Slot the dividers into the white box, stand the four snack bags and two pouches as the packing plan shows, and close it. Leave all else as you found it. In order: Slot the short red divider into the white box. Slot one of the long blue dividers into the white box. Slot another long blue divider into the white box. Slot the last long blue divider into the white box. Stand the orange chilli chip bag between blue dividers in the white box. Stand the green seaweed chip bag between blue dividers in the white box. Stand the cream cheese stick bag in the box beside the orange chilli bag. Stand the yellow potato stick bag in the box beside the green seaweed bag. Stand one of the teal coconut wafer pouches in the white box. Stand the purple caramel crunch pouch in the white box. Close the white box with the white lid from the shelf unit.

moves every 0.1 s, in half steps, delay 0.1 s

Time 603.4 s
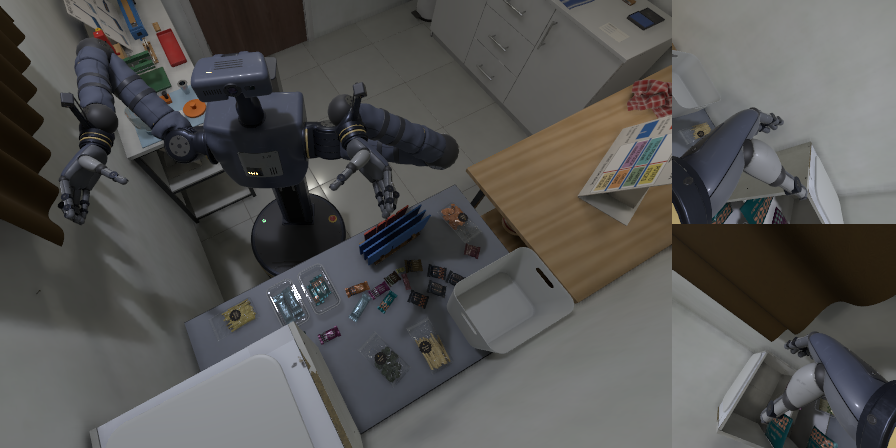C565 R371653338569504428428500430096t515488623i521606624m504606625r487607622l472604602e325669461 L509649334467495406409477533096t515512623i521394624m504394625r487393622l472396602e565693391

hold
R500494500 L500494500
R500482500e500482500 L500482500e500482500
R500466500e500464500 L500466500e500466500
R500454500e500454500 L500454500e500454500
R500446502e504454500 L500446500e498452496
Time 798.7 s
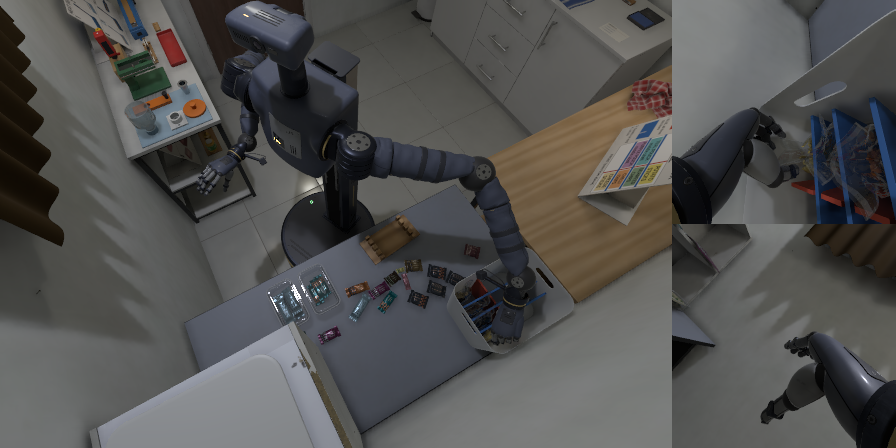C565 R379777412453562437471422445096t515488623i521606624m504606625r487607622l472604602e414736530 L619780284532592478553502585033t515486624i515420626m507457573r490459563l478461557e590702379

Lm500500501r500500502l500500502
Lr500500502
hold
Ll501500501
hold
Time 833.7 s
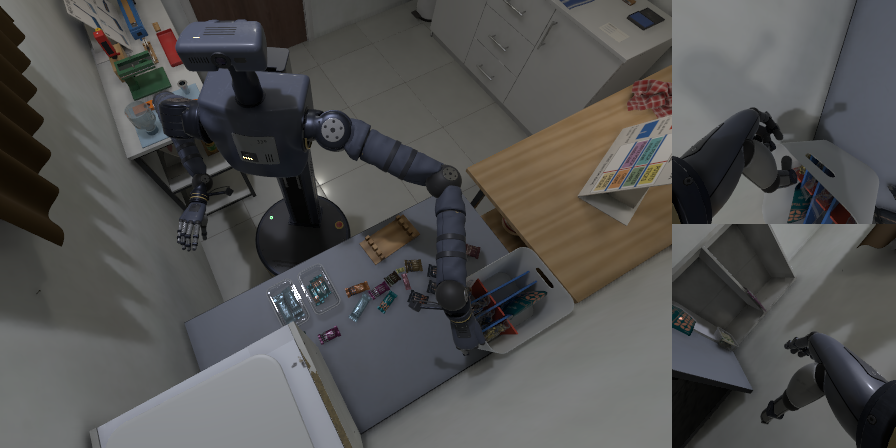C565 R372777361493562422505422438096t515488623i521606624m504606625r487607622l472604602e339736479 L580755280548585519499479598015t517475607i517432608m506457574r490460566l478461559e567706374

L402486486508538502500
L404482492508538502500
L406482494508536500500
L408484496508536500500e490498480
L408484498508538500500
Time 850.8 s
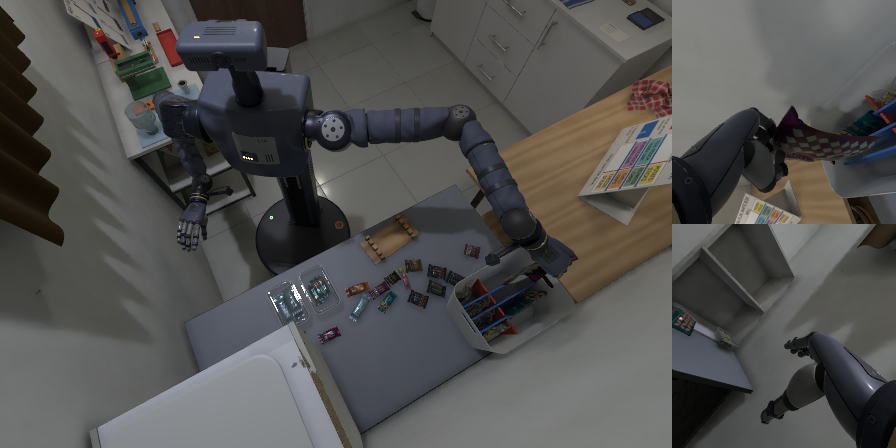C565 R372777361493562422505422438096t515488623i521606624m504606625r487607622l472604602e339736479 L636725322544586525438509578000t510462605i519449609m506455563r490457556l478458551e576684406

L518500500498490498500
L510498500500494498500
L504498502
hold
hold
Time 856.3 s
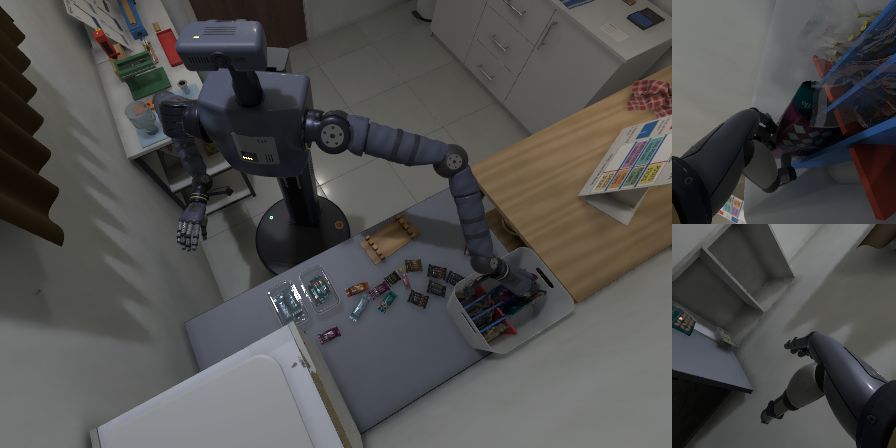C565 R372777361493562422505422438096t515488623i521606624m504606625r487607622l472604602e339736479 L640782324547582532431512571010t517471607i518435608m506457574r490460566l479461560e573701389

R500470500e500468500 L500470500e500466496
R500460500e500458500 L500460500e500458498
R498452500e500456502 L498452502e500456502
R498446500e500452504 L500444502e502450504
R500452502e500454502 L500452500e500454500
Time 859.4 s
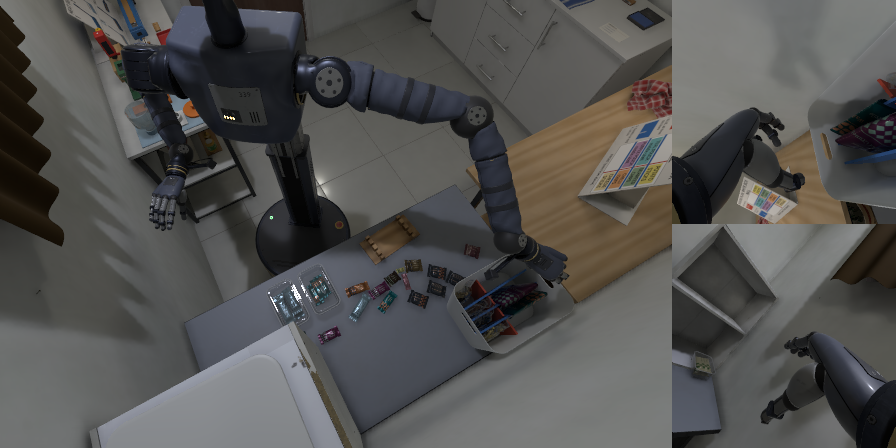C565 R372733361493562422505422438096t515488623i521606624m504606625r487607622l472604602e339692479 L640738324547582532430512571088t518507624i521399625m504409625r490460566l479461560e573657389

Lt497505499i503495499m502485500
hold
Lt499501500
hold
hold
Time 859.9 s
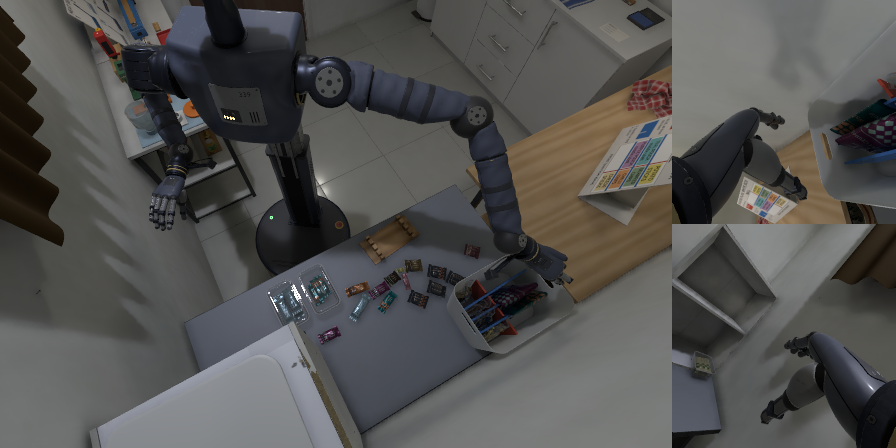C565 R372733361493562422505422438096t515488623i521606624m504606625r487607622l472604602e339692479 L640738324547582532430512571096t515512623i524394624m506394626r490460566l479461560e573657389

hold
hold
hold
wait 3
L474508515508508502500t500495501i500505501m500505500
L449518529514516506500t500494502i500502501m500502500r500500499
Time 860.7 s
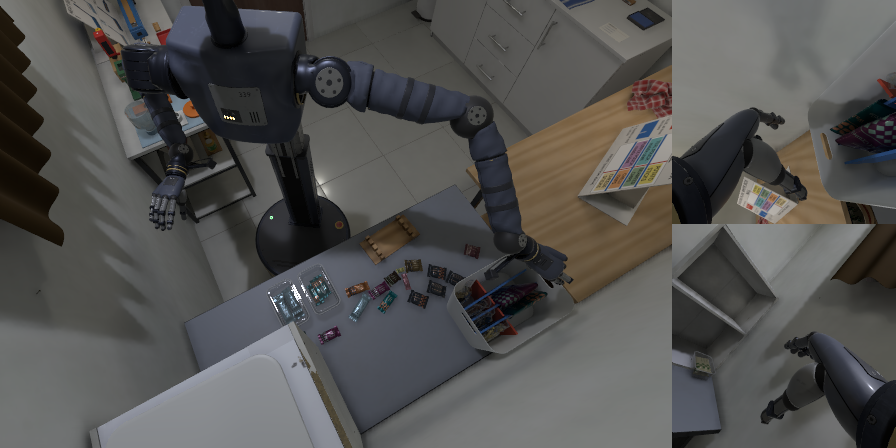C565 R372733361493562422505422438096t515488623i521606624m504606625r487607622l472604602e339692479 L640738324547582532430512571096t515512623i524394624m506394626r490460566l479461560e573657389

L431524539520524508500t500496501i500503501m500502500r500499500
L423526546522528508500t500495501i500503501m500501500r500500499
L417528546524528510500t500492502i499506502m500504501r500500498l500499498
R500500500 L417526542524528510500t500499500i500501500m500501500r500501500l501500500
L415520530524530510500t500504499m500501499r500500501
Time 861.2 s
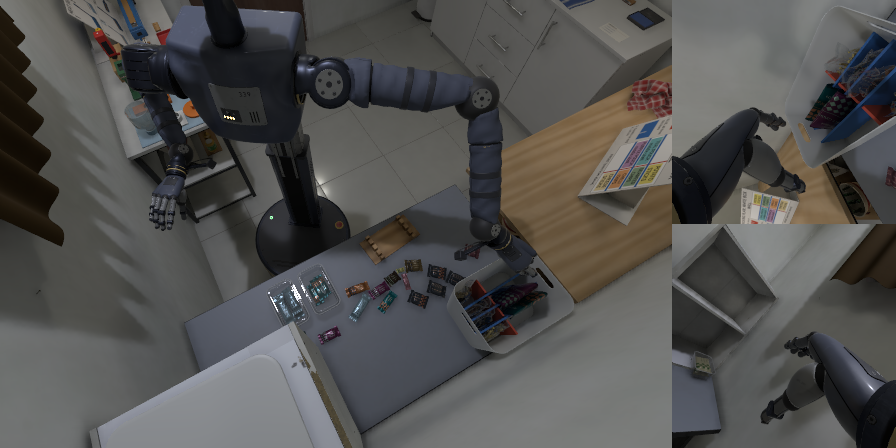C565 R372733361493562422505422438096t515488623i521606624m504606625r487607622l472604602e339692479 L620745335550579536449492586088t515503626i524401626m506399626r490460565l478461558e576648397

L412514516522532508500i500497499l500500501
L408504498520532506500i500496499
L408498486520532504500
L408494478518532504500
L407492476518534506500
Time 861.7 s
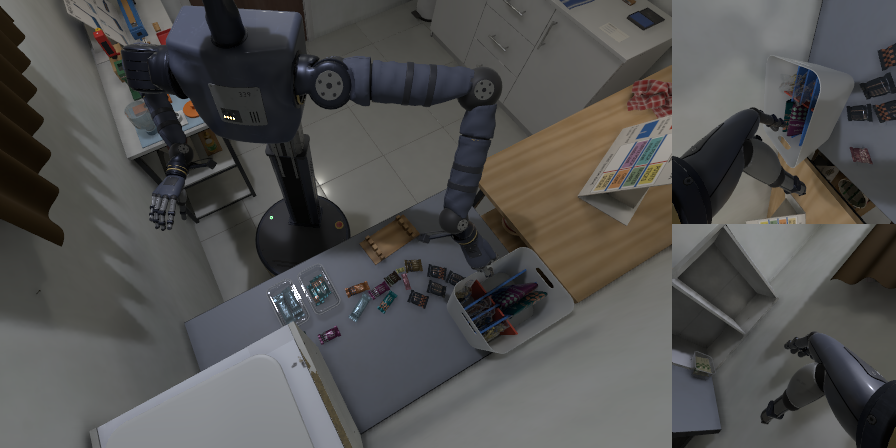C565 R372733361493562422505422438096t515488623i521606624m504606625r487607622l472604602e339692479 L599747337556575536475475593093t515508624i524400626m506399625r490460566l478461559e576647398

L407490476518534504500
L407488476518534502500
L407480474516534502500
L407474474516534500500
L409472474514534498500
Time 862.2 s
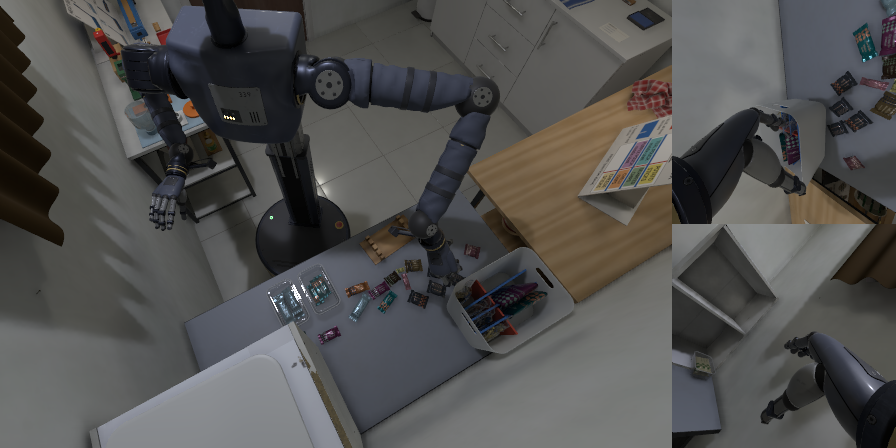C565 R372733361493562422505422438096t515488623i521606624m504606625r487607622l472604602e339692479 L572742329566570527508458590094t515508624i524399626m506399625r490460566l478461559e575651394

L409470472514536498500
L411466472514536498500
L411466472512536498500
L411466472512536498500
L411464474512536496500e481526452
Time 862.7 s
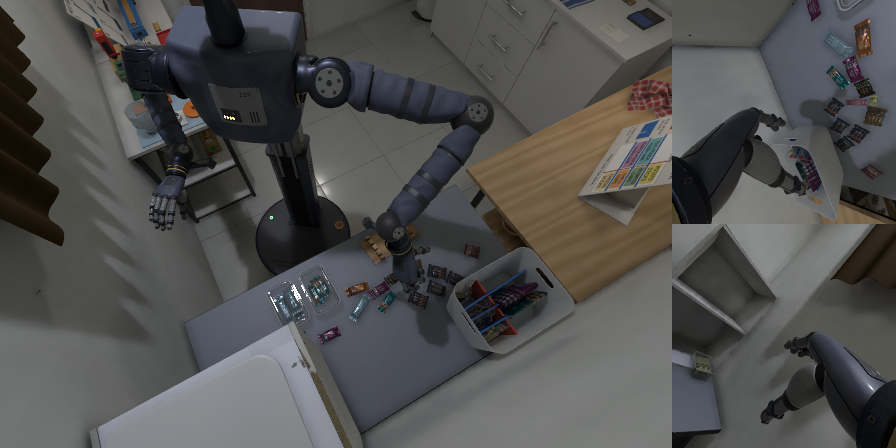C565 R372733361493562422505422438096t515488623i521606624m504606625r487607622l472604602e339692479 L550734322573567513533448579094t515508624i524399626m506399625r490460566l478461559e573658388

L411460474512536494500
L413458474510536494500
L415456476510536494500
L418454478508536492500
L417454476508536492500
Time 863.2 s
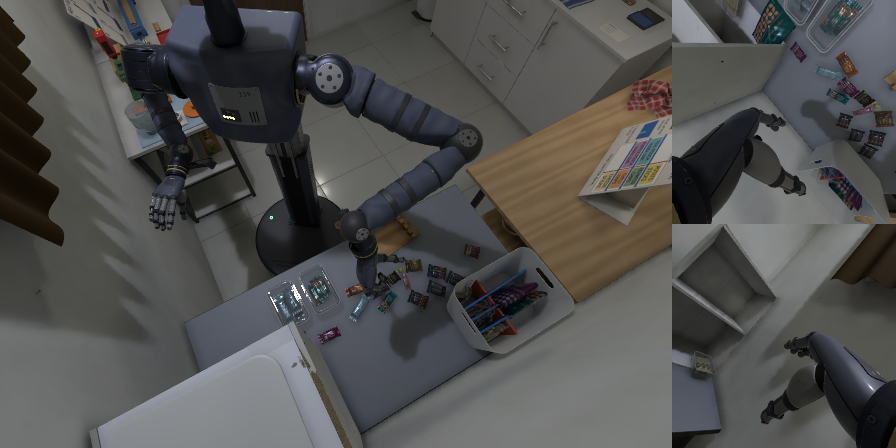C565 R372733361493562422505422438096t515488623i521606624m504606625r487607622l472604602e339692479 L527723314578562494554439558094t515508624i524399626m506399625r490460566l478461559e567665374

L417454476508536492500
L417454476508536492500
L418454478508536492500e449500435
L420452478508536490500e447494435
L422452480506536488500e443490437
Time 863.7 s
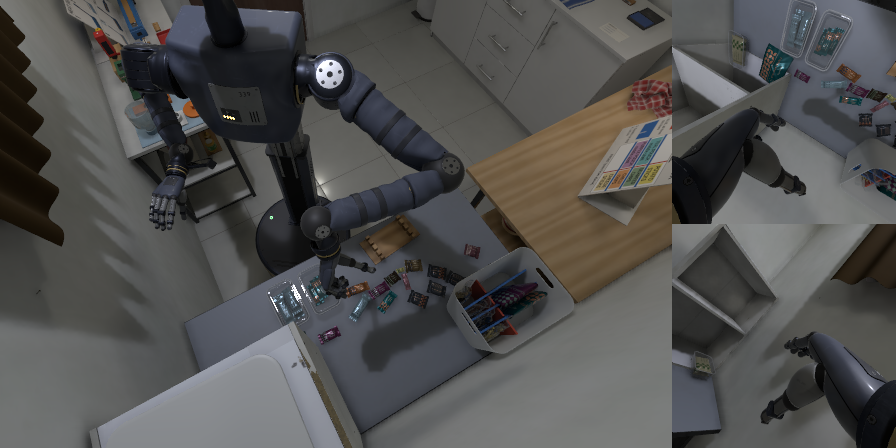C565 R372733361493562422505422438096t515488623i521606624m504606625r487607622l472604602e339692479 L502709306576557469565430530094t515508624i524399626m506399625r490460566l478461559e552668354

L422452480506536488500e439490441
L422452480506534488500
L424452482506536488500
L424452480504536488500e441456451
L424452480504536488500e445434455
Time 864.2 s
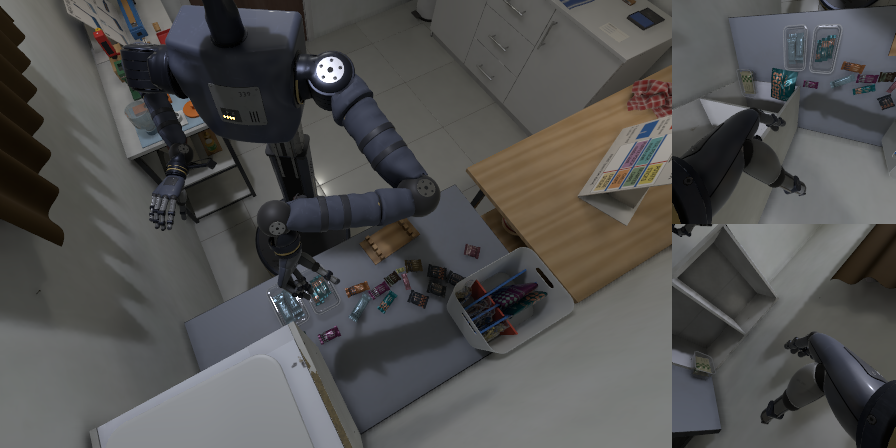C565 R372733361493562422504422438096t515488623i521606624m504606625r487607622l472604602e339692479 L481696300568551447562421504094t515508624i524399626m506399625r490460566l478461559e535662339

L426450480504536488500t500498500i500501499m500502500e441434461
L425450474504536486500t500496501i500499500m500503501e439452467
L427454467504534486500t500490502i500501501m500506501r500500498l501500498e435464471
L427456459504534486500t500496500i500505500r499500500l501500500
L427456453502534484500i500508500m500505500r500500501
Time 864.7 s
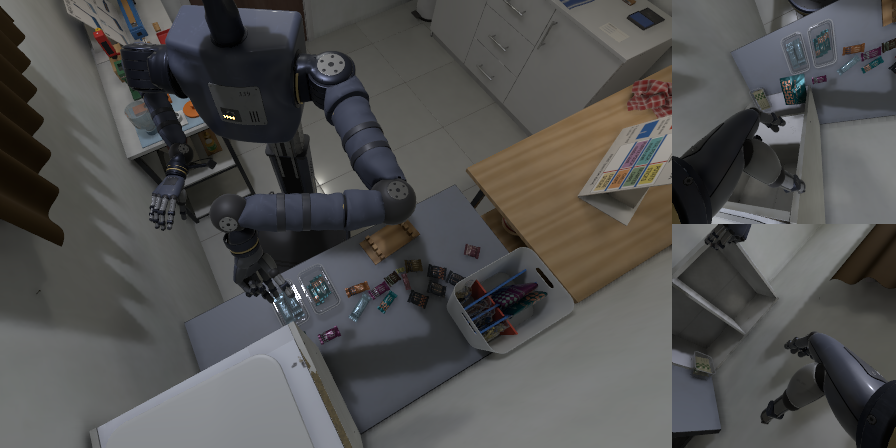C565 R372733361493562422504422438096t515488623i521606624m504606625r487607622l472604602e339692479 L460683292554545429549414483085t515502626i524399626m506403626r490460565l479461559e518649330

L425456450502534482500t500501499i500508499m500504500r500500501
L425458450502534482500t500495499m500504499
L427458449502536484500t500491500i500504500m500505500
L429456447502536484500t500493500i500505500m500508500
L429456447502536484500t500495500i500505500m500505500
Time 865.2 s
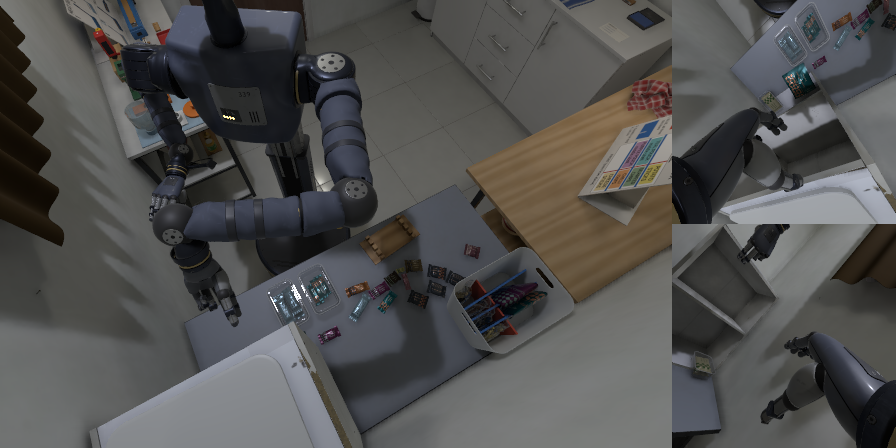C565 R372733361493562422504422438096t515488623i521606624m504606625r487607622l472604602e339692479 L440671277536540415527409469070t515495624i523410625m506410625r490460566l479461559e498640327

L431458449502534484500t500496500i500505500m500505500
L447468463500524488500t500496500i500505500m500505500
L470480479498514492500t500496500i500505500
L488492490498508496500t500496500i500504500
Lt500496500i500502500m500502500
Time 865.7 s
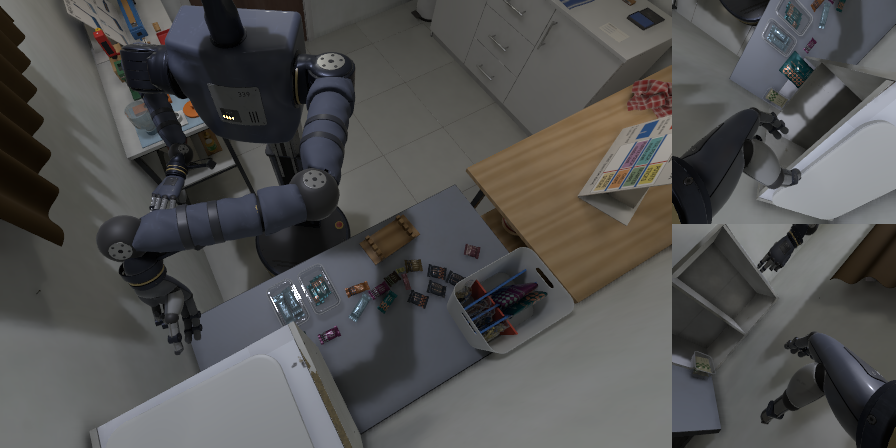C565 R371733361493562422504422438096t515488623i521606624m504606625r487607622l472604602e339692479 L426663267522537410509407464057t515490624i523418625m506418625r490460566l479461559e486635328

Lt500498500
Lt500496500i500503500m500503500
Lt500501500i500501500m501500500
Lt500501500
L510502486i500499500
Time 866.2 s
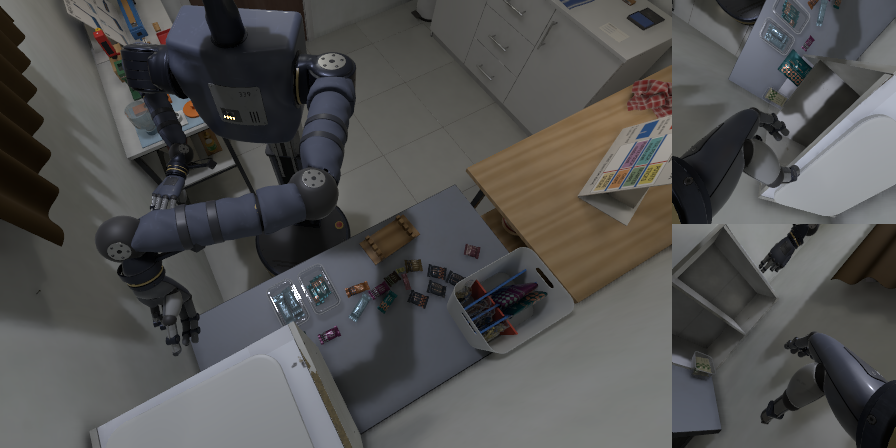C565 R372733361493562422505422438096t515488623i521606624m504606625r487607622l472604602e339692479 L426663267520537409508407464049t515485624i523421625m506421625r490460566l479461559e486635328

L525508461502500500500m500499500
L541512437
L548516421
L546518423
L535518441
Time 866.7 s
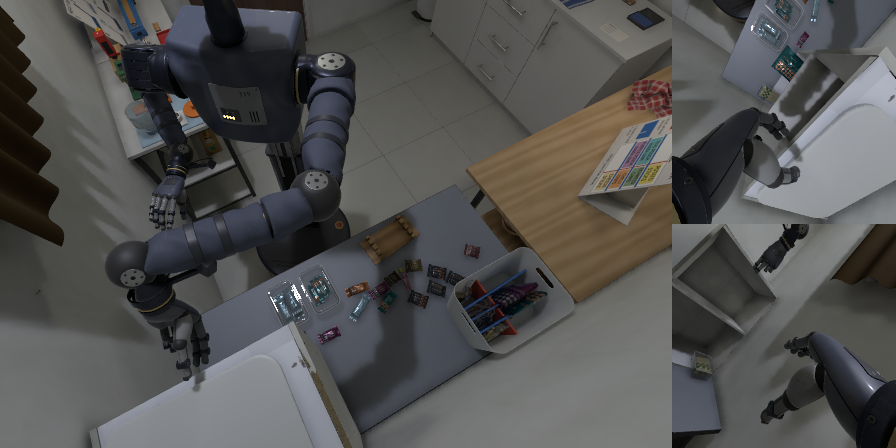C565 R372733361493562422505422438096t515488623i521606624m504606625r487607622l472604602e339692479 L434666253521538410508407463052t515487624i523420625m507420625r490460566l479461559e487637327

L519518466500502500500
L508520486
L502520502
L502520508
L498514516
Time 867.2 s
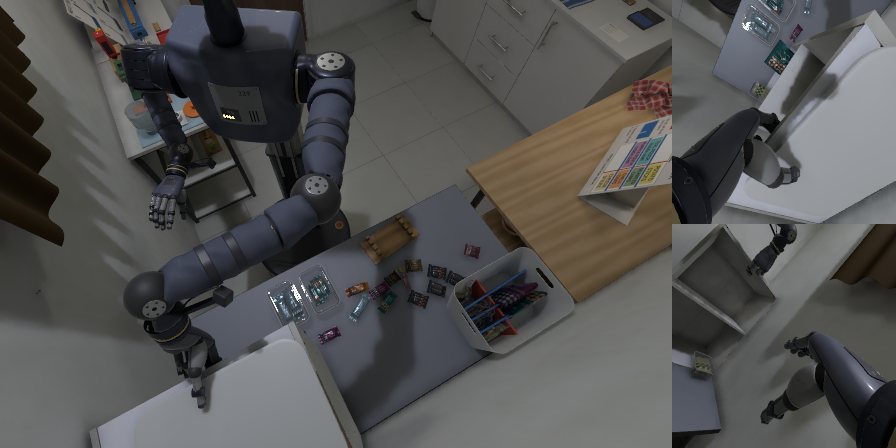C565 R371733361493562422504422438096t515488623i521606624m504606625r487607622l472604602e339692479 L438670247520538410508407463052t515487624i523420625m507420625r490460566l479461559e487640327

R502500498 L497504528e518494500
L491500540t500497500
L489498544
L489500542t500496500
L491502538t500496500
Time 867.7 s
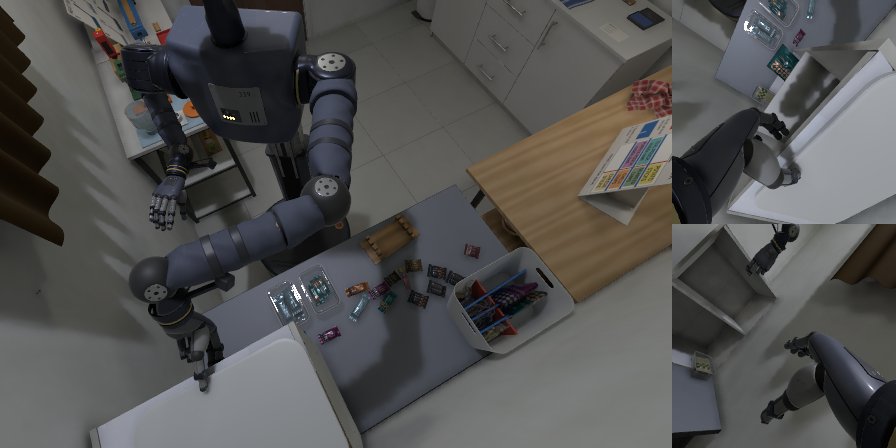C565 R372733361493562422505422438096t515488623i521606624m504606625r487607622l472604602e339692479 L436672256520538409508407463054t515489625i523420625m507420625r490460566l479461559e492640327

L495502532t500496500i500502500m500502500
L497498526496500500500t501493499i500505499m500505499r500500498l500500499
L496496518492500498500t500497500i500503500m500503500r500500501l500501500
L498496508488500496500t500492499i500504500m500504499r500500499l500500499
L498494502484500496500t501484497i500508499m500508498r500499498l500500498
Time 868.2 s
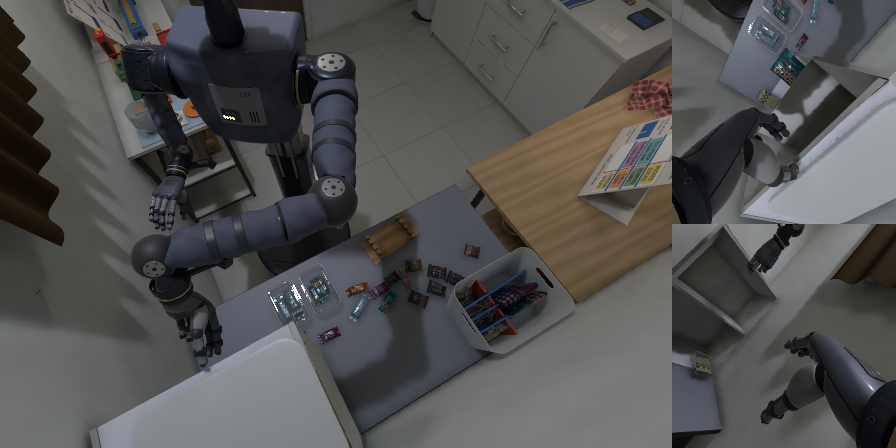C565 R372733360493562422505422438096t515488623i521606624m504606625r487607622l472604602e339692479 L435672263520535408507406466043t515482624i523424625m507423625r490460565l479461559e494640327

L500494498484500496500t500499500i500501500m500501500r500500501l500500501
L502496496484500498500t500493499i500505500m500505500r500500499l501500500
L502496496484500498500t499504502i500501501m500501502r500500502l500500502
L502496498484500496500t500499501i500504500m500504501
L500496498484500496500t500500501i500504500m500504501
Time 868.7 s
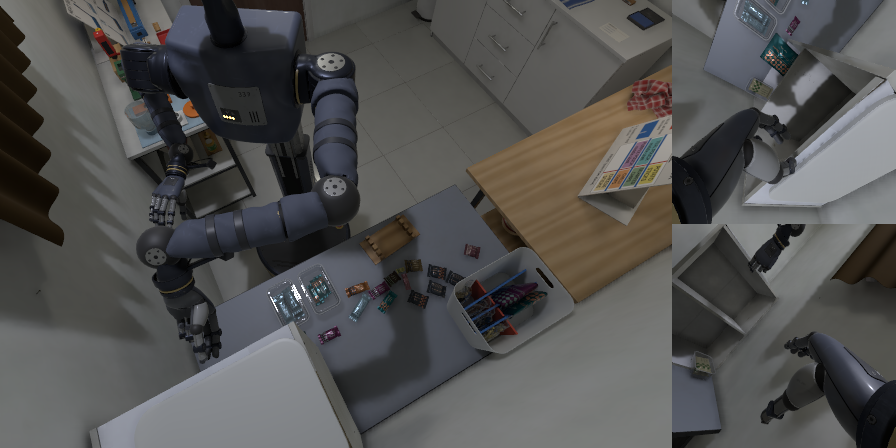C565 R372733361493562422505422438096t515488623i521606624m504606625r487607622l472604602e339692479 L435670262521519404505402481029t515474624i523430625m507429625r490460565l479461559e496640327

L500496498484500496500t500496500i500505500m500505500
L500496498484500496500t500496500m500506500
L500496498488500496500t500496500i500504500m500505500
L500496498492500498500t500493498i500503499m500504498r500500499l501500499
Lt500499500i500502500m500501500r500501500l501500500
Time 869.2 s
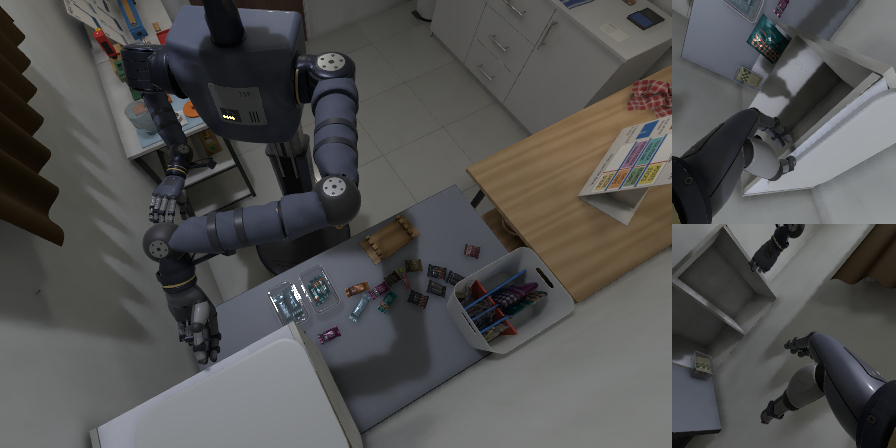C565 R372733361493562422504422438096t515488623i521606624m504606625r487607622l472604602e339692479 L435668261521506402501400494019t515470624i523435625m507436626r490460566l478461560e496640327

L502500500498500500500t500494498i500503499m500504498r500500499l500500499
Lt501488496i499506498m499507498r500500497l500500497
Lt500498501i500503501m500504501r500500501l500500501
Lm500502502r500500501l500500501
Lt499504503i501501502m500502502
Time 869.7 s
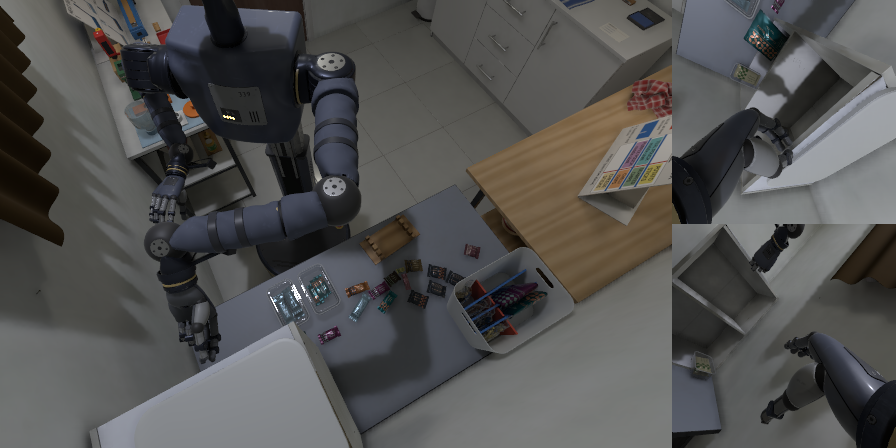C565 R372733361493562422505422438096t515488623i521606624m504606625r487607622l472604602e339692479 L435668261521504402501400496004t516461623i523441625m506443625r490460565l479461559e496640327

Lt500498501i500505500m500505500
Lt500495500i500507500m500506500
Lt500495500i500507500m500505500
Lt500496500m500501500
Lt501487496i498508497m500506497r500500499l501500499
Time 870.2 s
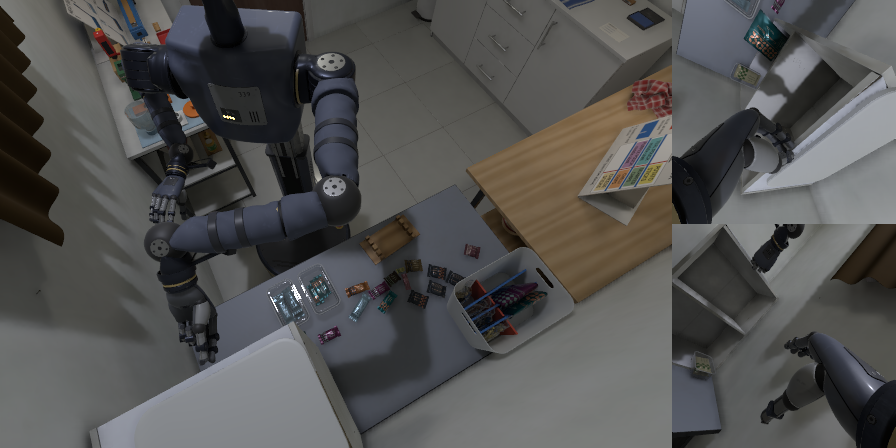C565 R372733361493562422505422438096t515488623i521606624m504606625r487607622l472604602e339692479 L435668261521504402501400496000t515460625i524447626m506448626r490460566l478461560e496640327

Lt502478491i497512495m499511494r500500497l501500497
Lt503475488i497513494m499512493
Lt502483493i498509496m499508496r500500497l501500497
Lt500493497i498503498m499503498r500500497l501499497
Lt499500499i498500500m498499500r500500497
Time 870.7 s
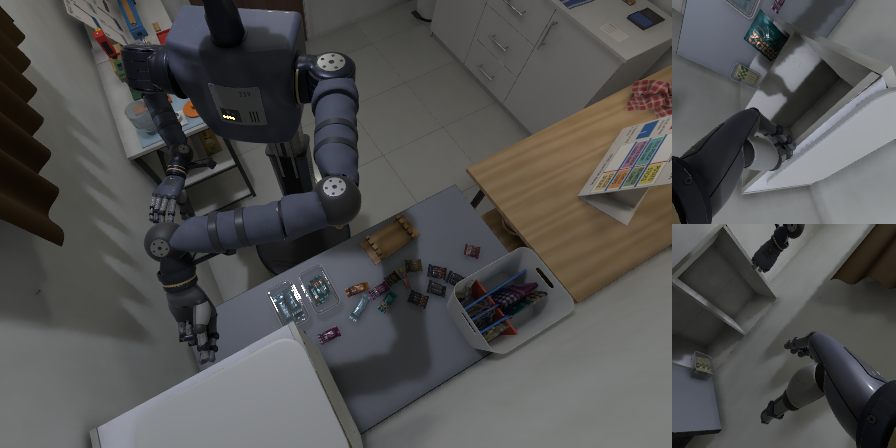C565 R372733361493562422505422438096t515488623i521606624m504606625r487607622l472604602e339692479 L435668261521504402501400496000t516456624i525451625m508451625r490460563l479461557e496640327

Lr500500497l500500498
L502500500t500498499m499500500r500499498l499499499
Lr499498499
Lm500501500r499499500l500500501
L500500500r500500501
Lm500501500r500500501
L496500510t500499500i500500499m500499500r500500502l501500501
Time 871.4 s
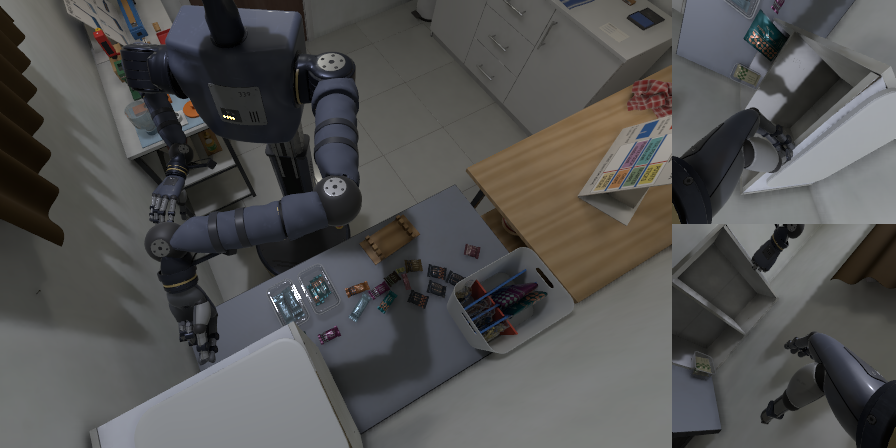C565 R372733361493562422505422438096t515488623i521606624m504606625r487607622l472604602e339692479 L435668261521504402501400496000t515457623i524449626m506450625r490459560l478460554e496640327

L494500520t500503500i500497500m500496500r500500503l500501503
L498498522504500500500t500510501i501492500m500490501r500500504l500501504
L502496520508500502500t500506500i501495500m500494500l500501504
L508496516510498502500t500511500i500490500m500490500r500500502l500500502
L512496514514498504500t500503500i499496500m501497500r500500502
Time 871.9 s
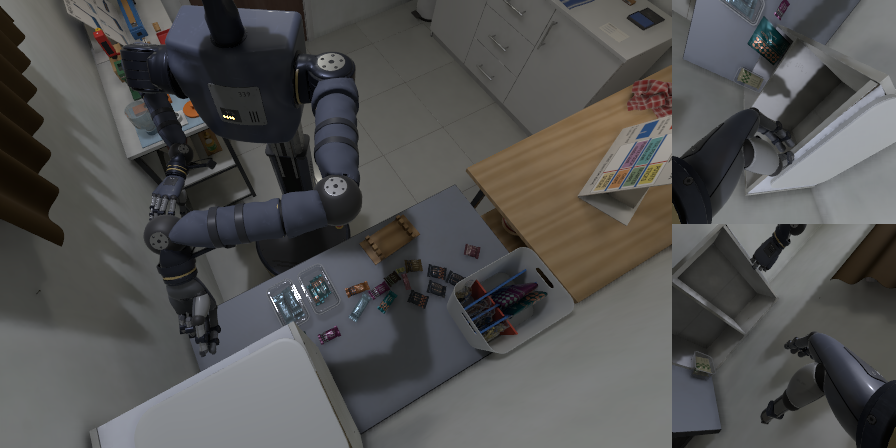C565 R372733361493562422504422438096t515488623i521606624m504606625r487607622l472604602e339692479 L435668266521508403502400492007t515464624i525443625m506442625r490459564l478461559e497639327

L514494510514500504500t500509500i499491500m501491500
L514494510514500504500t500504501i499496500m500496500r500501501
L512494510514500504500t500509500i500491500m500492500
L512496512516498504500t500503500i500496500m500497500
L512496510516498502500t500508500i500492500m500492500e508492502
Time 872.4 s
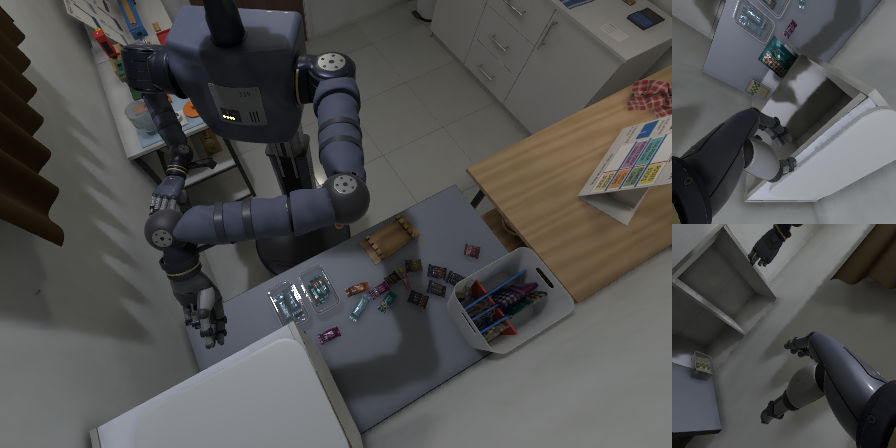C565 R372733361493562422505422438096t515488623i521606624m504606625r487607622l472604602e339692479 L438667269521520404505402481025t515473624i524434625m506433625r490460566l478461559e500639327

L514496510514500502500t500503500i500497500m500497500e510492502
L514494510514500504500t500508500i500492500m500492500e510492502
L514496508514500504500t500503500i500497500m500497500
L518498492512498502500t500507500i500493500m500493500
L520500476510498502500i500496500m500496500
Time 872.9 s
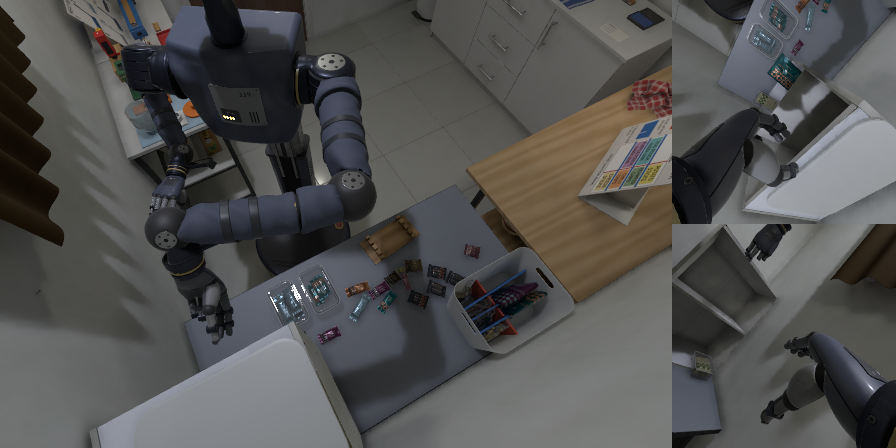C565 R372733361493562422505422438096t515488623i521606624m504606625r487607622l472604602e339692479 L442666271521535408508406466043t515482624i524424625m506424625r490460566l478461559e504637328

L521500454
L523502438
L523506434
L521508442
L515512462
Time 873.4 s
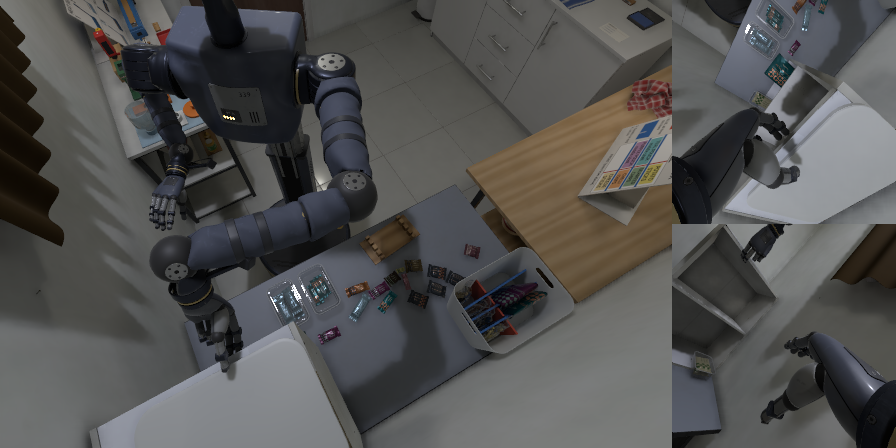C565 R372733361493562422505422438096t515488623i521606624m504606625r487607622l472604602e339692479 L447667259521538410509408463051t515486624i524420625m506420625r490460566l478461559e503638327

L508516480
L502518494
L500518502
L498516512
L496508522
